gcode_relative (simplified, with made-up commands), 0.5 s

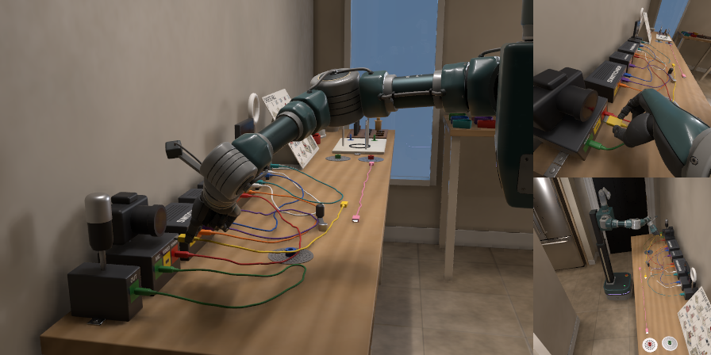R 636 -13 103, 51 1 -86, 12 -99 6, 5, tips 17 33 124, 17 60 125, 7 45 62, -10 43 56, -22 42 51. Base. Camera 134 908 454, 35 -91 -23, -94 -35 -2

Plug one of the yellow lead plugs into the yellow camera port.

G91 G1 X5.7 Y0.6 Z-42.3 A0.0 B-0.2 C-1.1 S0.0
M100 (thumb) -0.9 -7.7 3.8
M100 (index) -2.4 7.5 3.1
